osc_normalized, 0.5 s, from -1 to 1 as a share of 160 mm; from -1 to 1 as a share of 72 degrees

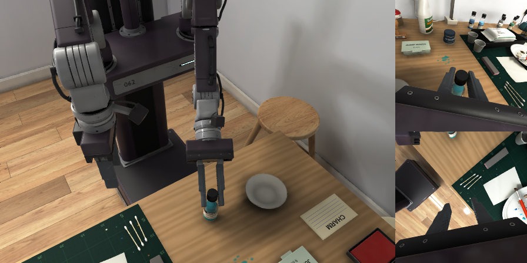R 481 -291 187, 0 0 -100, 89 -45 0, 48. L 599 -114 81, 76 -42 -50, -49 -87 0, 29. Camera 935 -369 727, -60 38 -71, 54 84 0

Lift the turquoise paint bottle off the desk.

[0.000, 0.000, 0.000, 0.000, 0.000, 0.000, 0.13, -0.002, -0.001, -0.004, 0.000, 0.000, 0.000, -0.05]
